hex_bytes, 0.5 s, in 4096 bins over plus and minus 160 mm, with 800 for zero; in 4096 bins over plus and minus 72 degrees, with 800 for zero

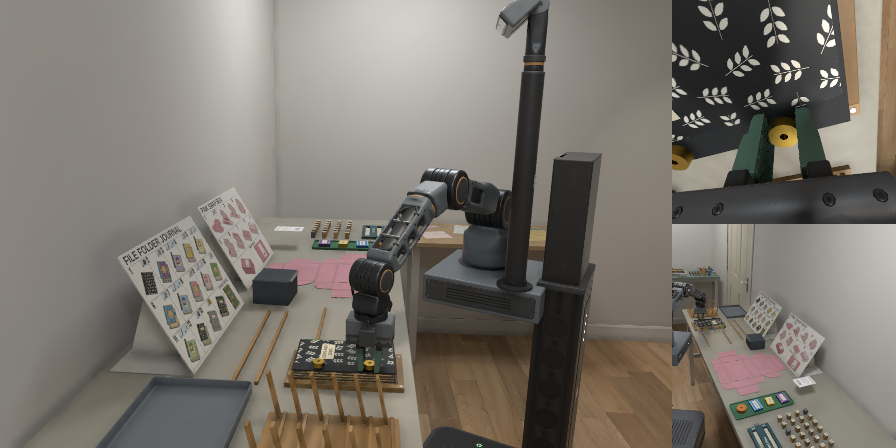R 75 530 1012, 0 100 0, 98 0 -21, 23. Base. Camera 581, 0 22 97, 100 -1 0

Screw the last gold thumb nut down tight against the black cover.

7F98007FE7F97FE8F5A60800800800
